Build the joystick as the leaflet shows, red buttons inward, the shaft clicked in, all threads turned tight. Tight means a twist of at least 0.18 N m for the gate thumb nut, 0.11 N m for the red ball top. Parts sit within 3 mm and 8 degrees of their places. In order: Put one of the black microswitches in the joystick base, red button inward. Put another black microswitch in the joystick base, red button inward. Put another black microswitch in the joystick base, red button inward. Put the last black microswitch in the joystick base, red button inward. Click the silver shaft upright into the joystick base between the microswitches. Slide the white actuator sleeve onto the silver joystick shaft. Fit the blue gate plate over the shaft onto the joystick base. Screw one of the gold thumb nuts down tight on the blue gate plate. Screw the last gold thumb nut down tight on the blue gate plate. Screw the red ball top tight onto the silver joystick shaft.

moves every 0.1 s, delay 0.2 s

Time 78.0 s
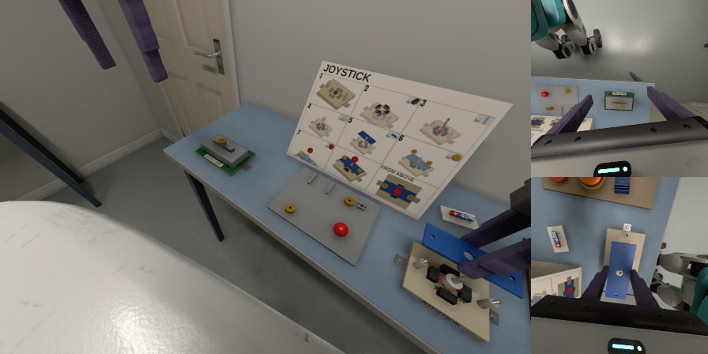C549 R590586269500600500438500421051e626521202 L438533336500600500411500545128e396481275

R501506498
R500502499
hold
hold
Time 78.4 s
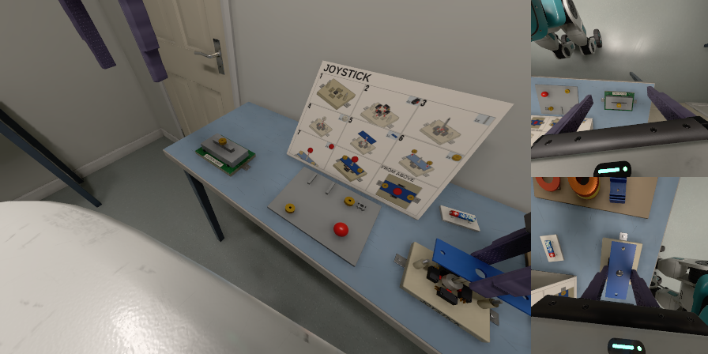C549 R592590266500600500438500421051e627522200 L438533336500600500411500545128e396481275

hold
R500504500
R500509500
R501515500
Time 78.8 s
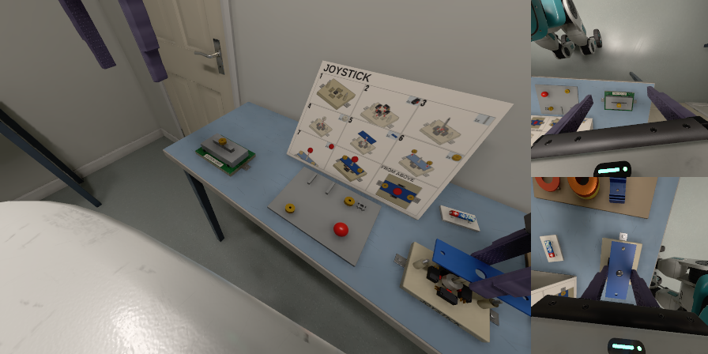C549 R592590266500600500438500421051e627522200 L438533336500600500411500545128e396481275

R500519500
R500517500
R500513500
R500510500
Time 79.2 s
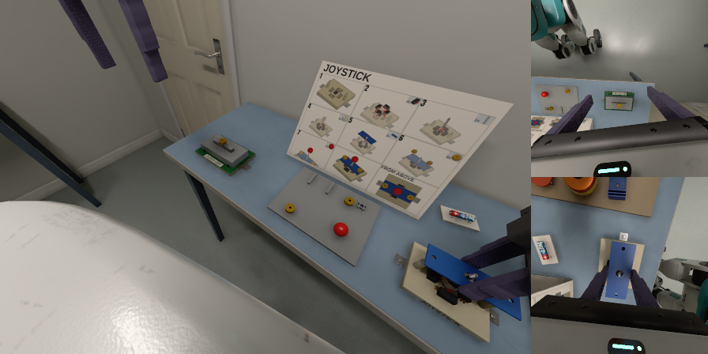C549 R592598266500600500438500422051e627525200 L438533336500600500411500545128e396481275

R499509500
R500508500
R500507500
hold
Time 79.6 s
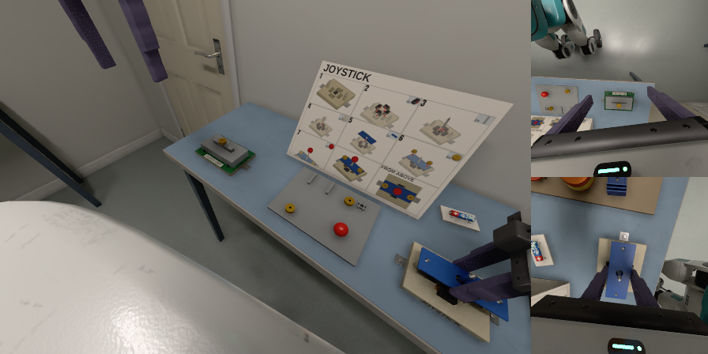C549 R592602266500600500438500421051e627526201 L438533336500600500411500545128e396481275

hold
R500501500500500500510
R500501500500500500509
hold
hold
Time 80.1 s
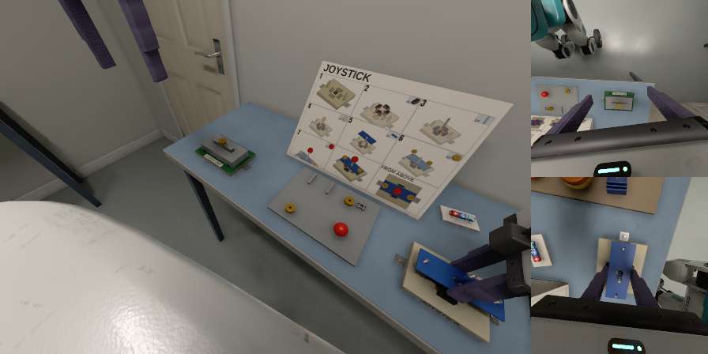C549 R592603266500600500438500421051e628527201 L438533336500600500411500545128e396481275

R500499500
R499493501
R496486502500499500500
R486481508500496500500e497487512
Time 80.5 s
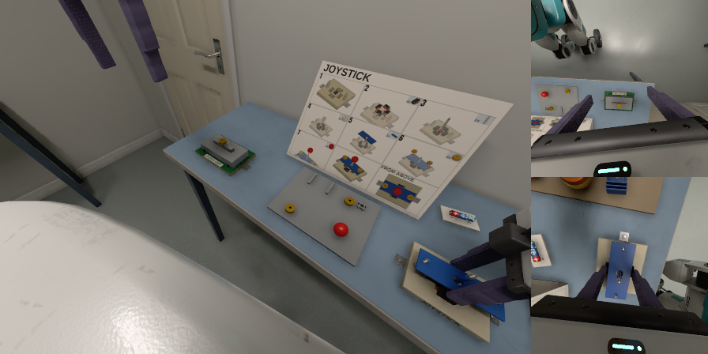C549 R592602266500600500438500421060e627527201 L438533336500600500411500545128e396481275

R475479515500492500476
R466486521500489500500
R460495524500487500500
R457499525500486500500e484491546
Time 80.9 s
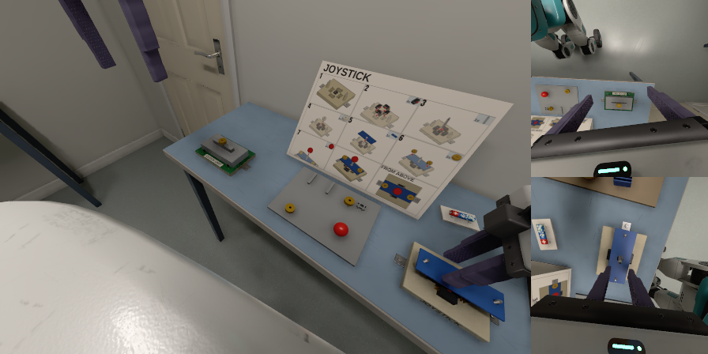C549 R582594272500600500447500415036e625521211 L438533336500600500411500545128e397481275

R456499526500486501500e481493545
R457500526500486501500e477494544
R457501525500486500500
R457500525501486500500
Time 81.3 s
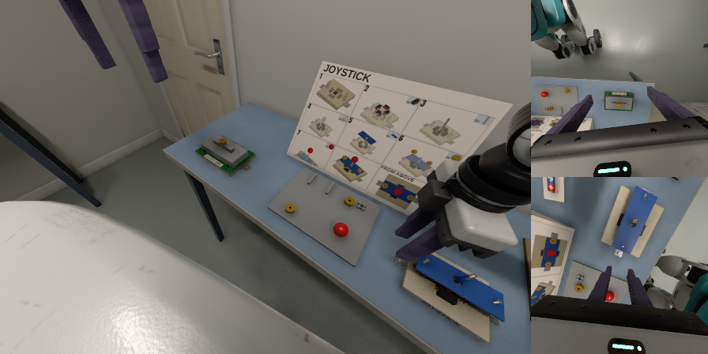C549 R563594283500600499466499406036e616518232 L438533336500600500411500545128e396481275

R457500525501487501500
R457500525501487501500
R457500526501486501500e465500533
R457500526501486500500e463500530
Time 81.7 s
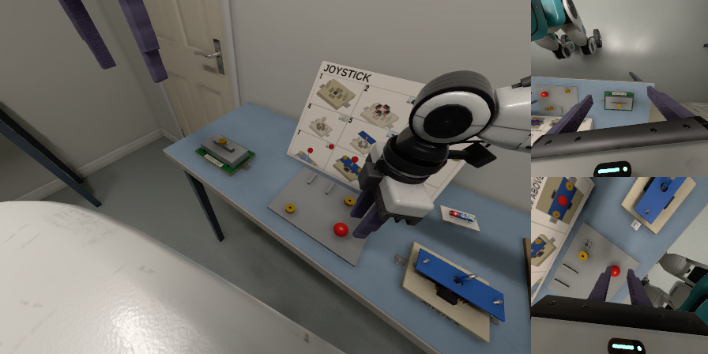C549 R544594294500600499486499401036e603518249 L438533336500600500411500545128e396481275

R457500525501486500500e461502528
R459502524500487500500e460504525
R462505523500488501500
R471512518501490501500
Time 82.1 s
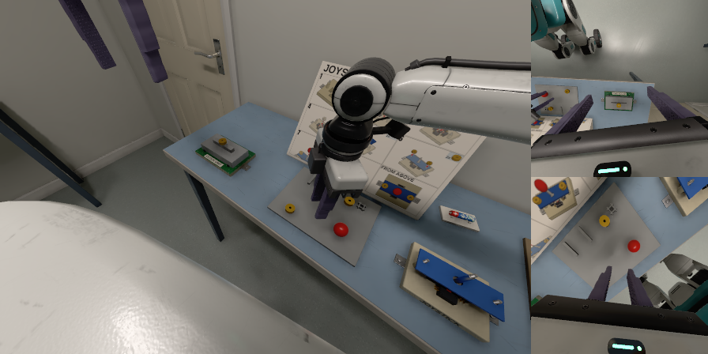C549 R525594305501600499508499400036e585519261 L438533336500600500411500545128e396481275

R481516512501493500500
R491515506501497500500
R496511502
R500506501
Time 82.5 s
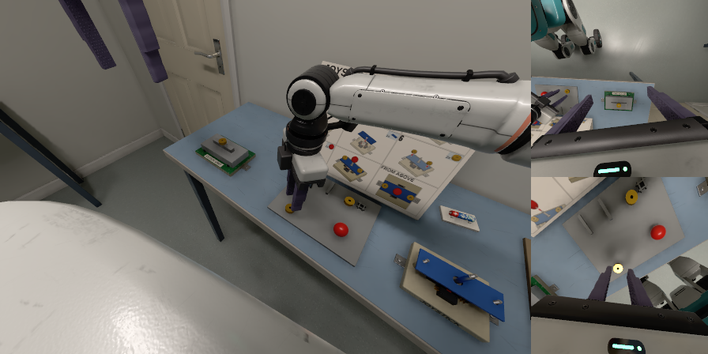C549 R516600310501600499519499402036e575524267 L438533336500600500411500545128e396481275

hold
hold
hold
hold
R500504500
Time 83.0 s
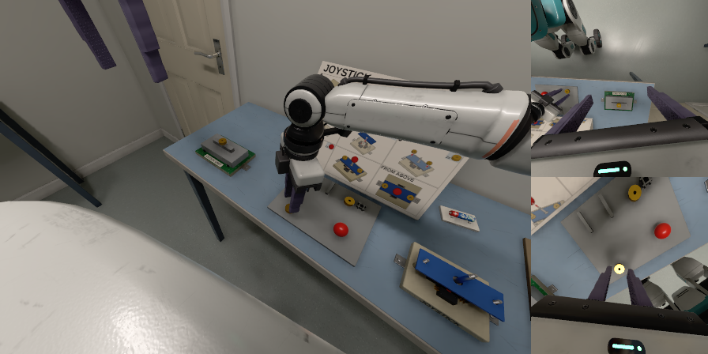C549 R515602311500600500518500402036e575525267 L438533336500600500411500545128e396481275

R500509500
R500515500
R500517500
R500514501
R500508500
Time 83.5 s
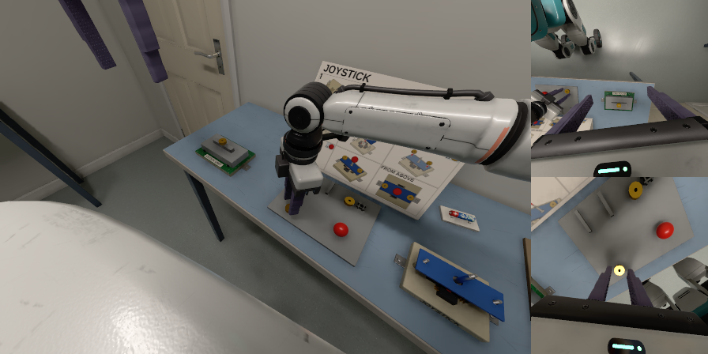C549 R515606311500600499518499402036e575528267 L438533336500600500411500545128e396481275

R500504500
hold
hold
R500499500500500500476
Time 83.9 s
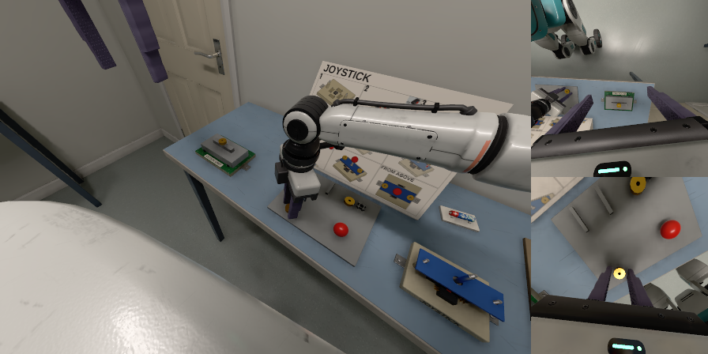C549 R515610311500600500518500402036e575530267 L438533336500600500411500545128e396481275

hold
hold
hold
hold
hold
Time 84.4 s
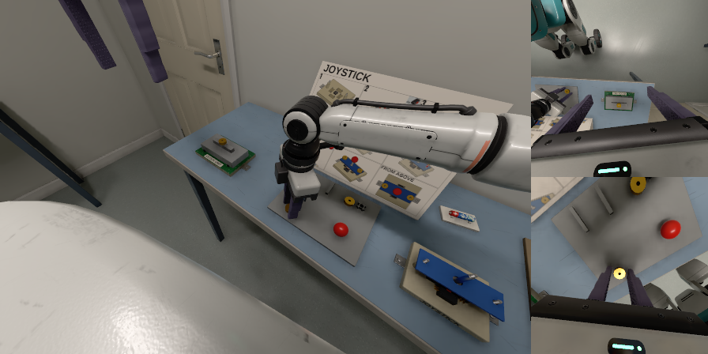C549 R515609311500600500518500402026e575529267 L438533336500600500411500545128e396481275

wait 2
R501493500e500492499
R502483499500498500500
R509472495500493500500
R519466489500486500500
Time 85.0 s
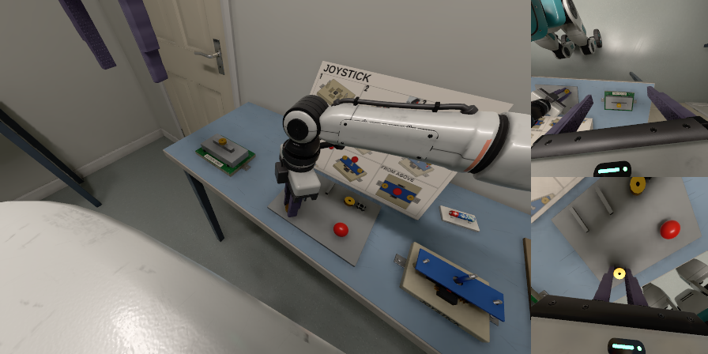C549 R516607311500600500519500402025e575526267 L438533336500600500411500545128e396481275

R532474482500476500500
R543487476500468500500e544495476
R548496474499465500500e544499473
R548499474499465500500e543501469
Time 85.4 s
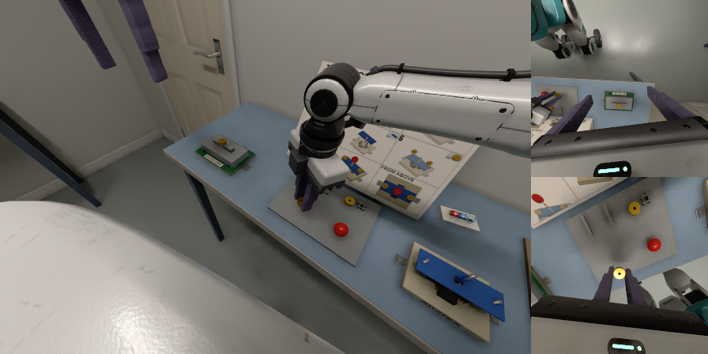C549 R526596305500600501545501411025e590522259 L438533336500600500411500545128e396481275

R547500473499464500500e541504466
R547500473499464500500e537504464
R548500474499464499500
R548501474499464499500
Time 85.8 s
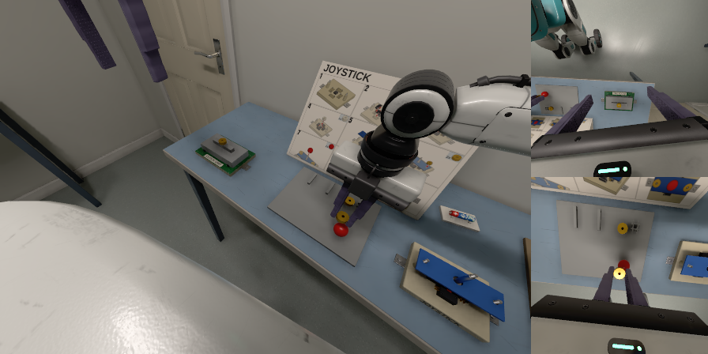C549 R547595293499600501585501447025e608523244 L438533336500600500411500545128e396481275

R547501474499465500500
R545500475500466500500
R539500478500470499500e517503462
R531501482499476499500
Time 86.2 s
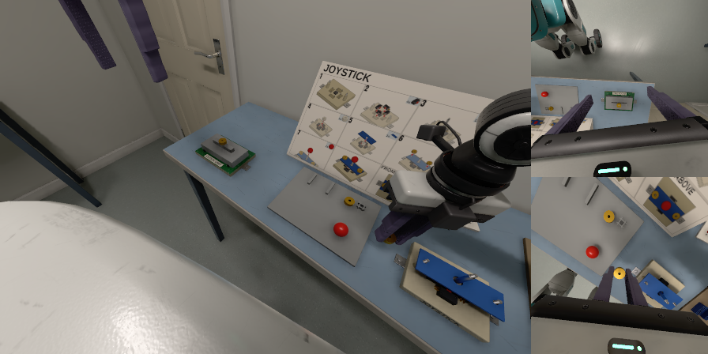C549 R568595282499600500600501497025e621527225 L438533336500600500411500545128e396481275

R521502489499484500500
R512503493499490500500
R505502497
hold
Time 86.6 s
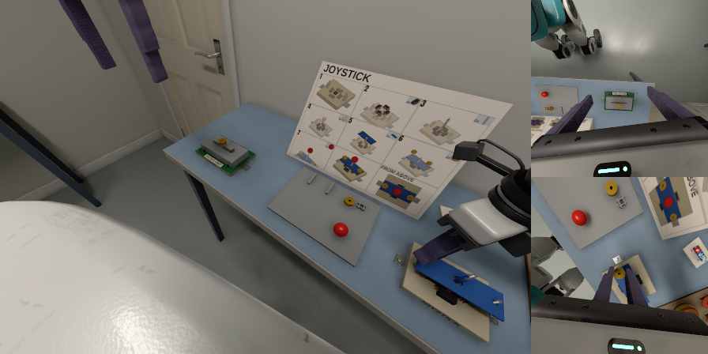C549 R580596276500600500596500528025e625528215 L438533336500600500411500545128e396481275

hold
hold
hold
R500500500501495500500
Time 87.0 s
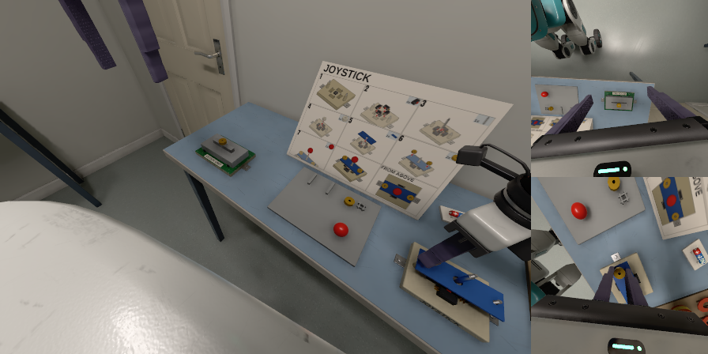C549 R581596275500600499595500531025e625528215 L438533336500600500411500545128e396481275

R500501500501490500500
R500503501500491500500
R500505501500493500500
R500506500500496500500
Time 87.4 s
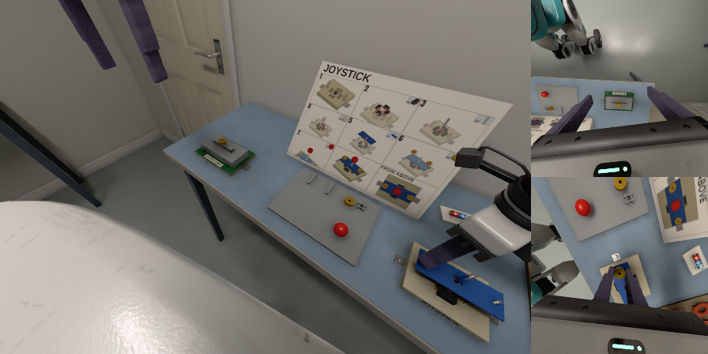C549 R581597275500600500592500540025e625529215 L438533336500600500411500545128e396481275

R500506500500500500500
R500504500500509500500
R500501500500519500500
R500501500500535500500e500496499
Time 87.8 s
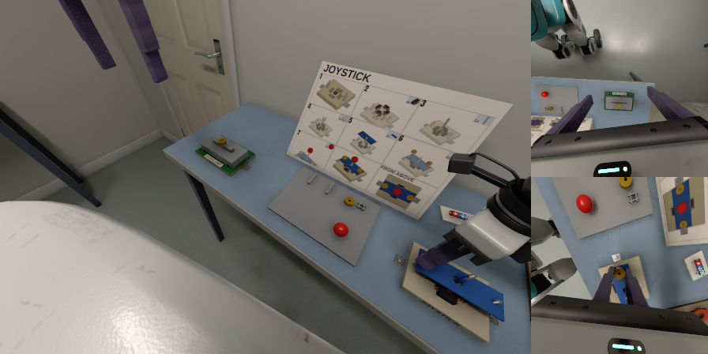C549 R581599275500600500592500539025e625530215 L438533336500600500411500545128e396481275

R500501500500549500500
R500501500500554500500
R500501500500555500500
R500501500500556500500e499497501
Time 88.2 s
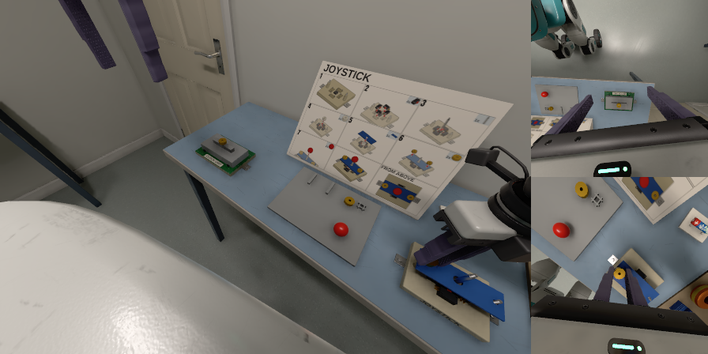C549 R581599275500600500597500475025e625529215 L438533336500600500411500545128e396481275

R500501500500556500500
R500500500500555500500
R499500501500555500500e500497500
R499500501500555500500
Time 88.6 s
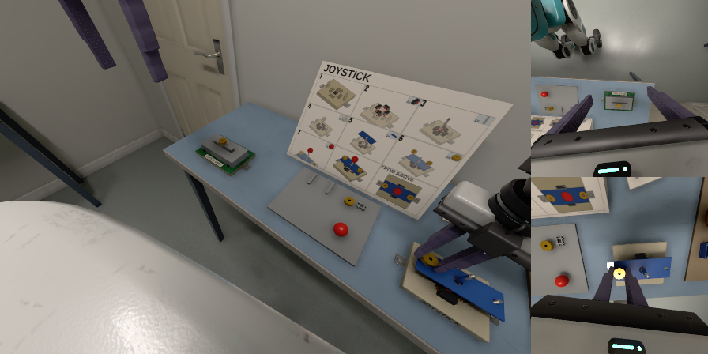C549 R581599275500600500546500411025e625528214 L438533336500600500411500545128e396481275

R499500501500555500500
R499500501500556500500e499497501
R499500501500556500500
R499500501500555500500
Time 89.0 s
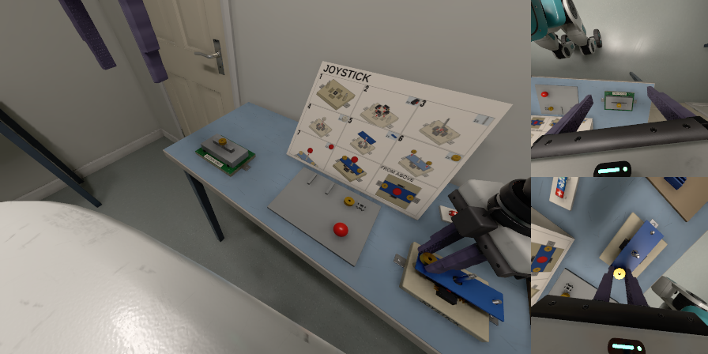C549 R581599275500600500465500406025e625527214 L438533336500600500411500545128e396481275

R499500501500555500500e500497500
R499500501501555500500
R500500501501555500500
R500500501500556500500e499497501
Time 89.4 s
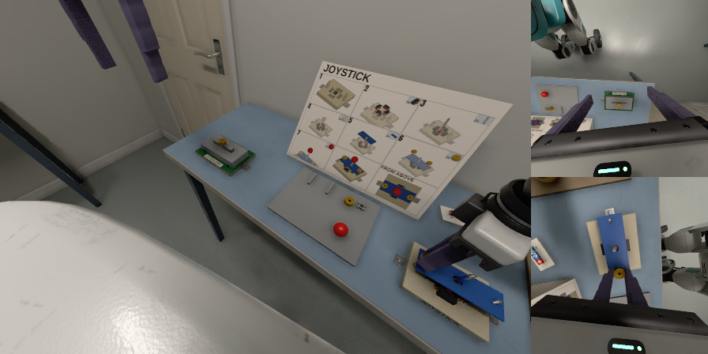C549 R581599275500600500407500463025e625526214 L438533336500600500411500545128e396481275

R500500501500556500500
R500500501500555500500
R500500501500555500500e499496501
R500500501500556500500
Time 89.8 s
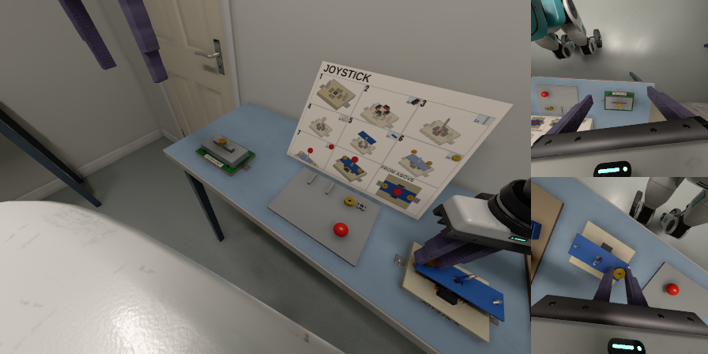C549 R581599275500600500410500544025e625525214 L438533336500600500411500545128e396481275

R500500501500556500500
R500500501500555500500e499496500
R500500501500555499500
R500500501500555499500
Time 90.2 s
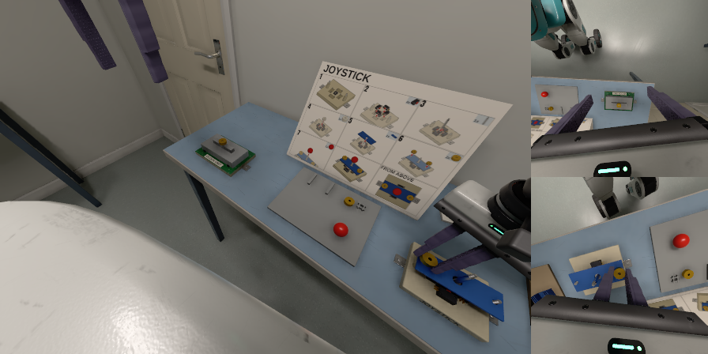C549 R581599275499600500473500596025e625524214 L438533336500600500411500545128e396481275

R500500501500553500500
R500500501501541500500e499496500
R500500501501527500500
R500500501500514500500
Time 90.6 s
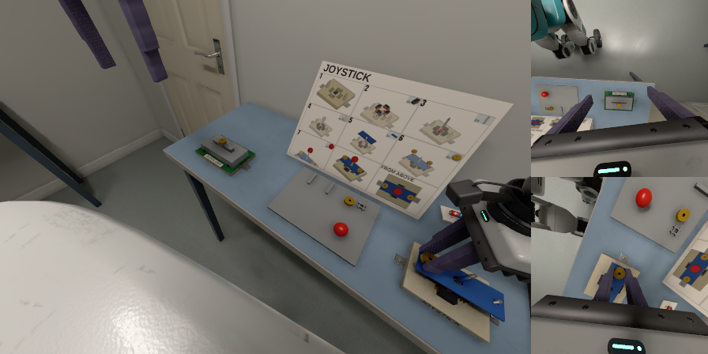C549 R581599275500600500545500589025e624522215 L438533336500600500411500545128e396481275

hold
hold
R500500501500499500510
R500500501500497500508
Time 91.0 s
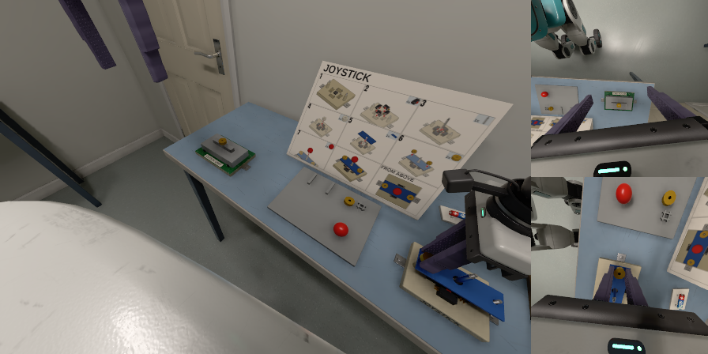C549 R581599275500600500556500583025e624522215 L438533336500600500411500545128e396481275

R500500500501488500500
R500500500501477500500
R501500500500463500500
R501500500499451500500e500501501
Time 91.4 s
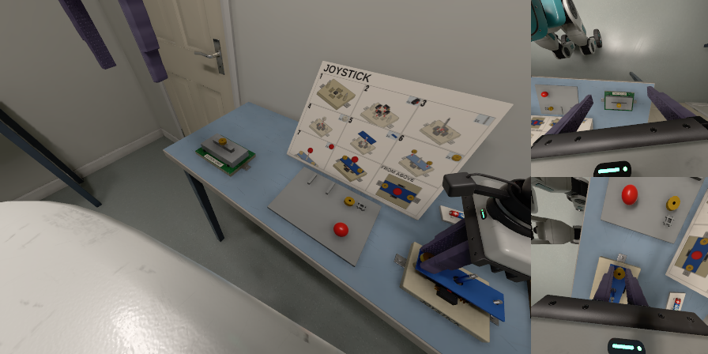C549 R581599275500600500541500591035e624523214 L438533336500600500411500545128e396481275

R500500500500446500500
R499500500500444500500
R500500500500444500500
R500500500500445500500e500501500
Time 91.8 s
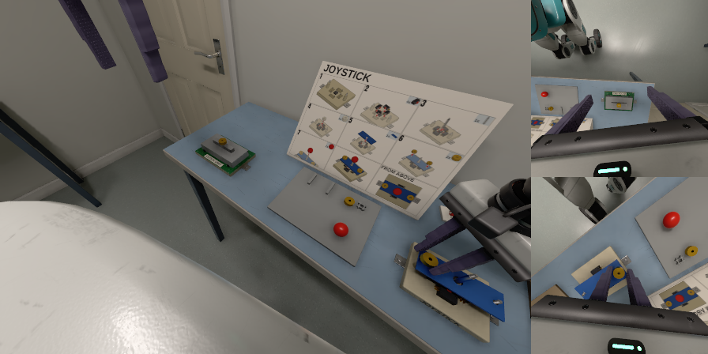C549 R581599275500600500464500593033e625524214 L438533336500600500411500545128e396481275

R500501499499445500500
R500500499499445500500
R500500500500445500500e500501500
R500500501500445500500
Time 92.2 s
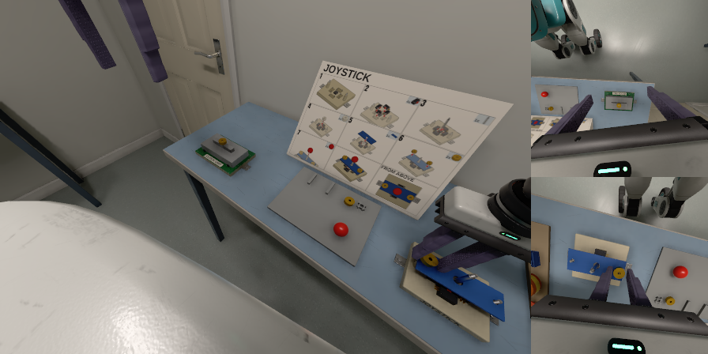C549 R581599275500600500407500536033e625525215 L438533336500600500411500545128e396481275

R500500500500444500500
R500500500500444500500
R500500500500445500500e500499500
R500500500500445500500
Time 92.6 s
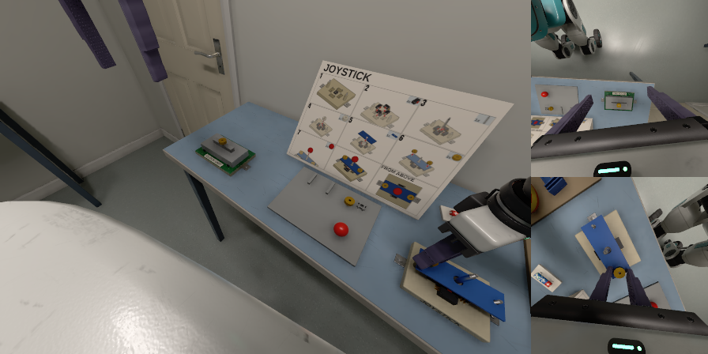C549 R581599275500600500411500455033e625526214 L438533336500600500411500545128e396481275

R500500500500445500500
R500500500500445500500
R501500500500445500500e500501500
R501500500500445500500
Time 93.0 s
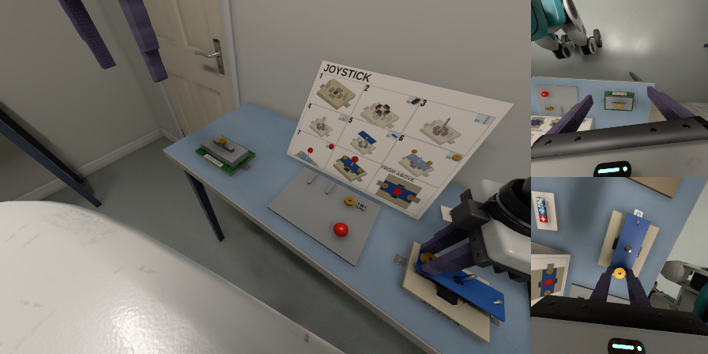C549 R581599275500600500473500404033e625527215 L438533336500600500411500545128e396481275

R500500500500444500500
R500500500500444500500e500500500
R500500500500445500500
R499500500500445500500
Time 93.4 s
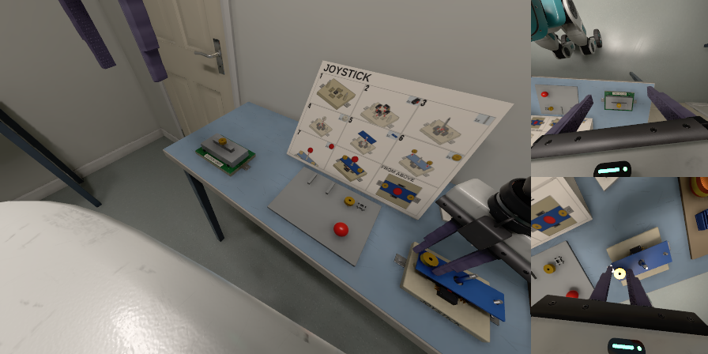C549 R581599275500600500554500416033e625528215 L438533336500600500411500545128e396481275

R500500500500445500500
R500500500500446501500e501501498
R500500500500452501500
R500500500500462500479
